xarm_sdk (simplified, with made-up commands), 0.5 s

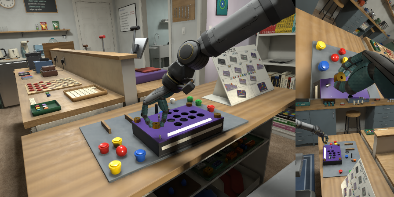R 420 220 115, 0 -1 -100, 70 72 -1, 18, tips 12 22 104, 20 53 105, 5 53 105. Base. Camera -5 484 358, 82 -47 -31, -51 -86 -6
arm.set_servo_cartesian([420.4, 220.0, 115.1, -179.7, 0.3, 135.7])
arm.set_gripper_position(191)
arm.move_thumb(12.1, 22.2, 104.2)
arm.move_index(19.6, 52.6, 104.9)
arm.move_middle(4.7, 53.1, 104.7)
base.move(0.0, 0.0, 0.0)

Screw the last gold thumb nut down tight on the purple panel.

arm.set_servo_cartesian([422.3, 223.4, 114.5, -180.2, 0.3, 135.7])
arm.set_gripper_position(34)
arm.move_thumb(12.9, 31.4, 102.1)
arm.move_index(18.9, 47.7, 103.3)
arm.move_middle(4.6, 48.4, 102.8)
base.move(-6.4, -13.5, 0.0)
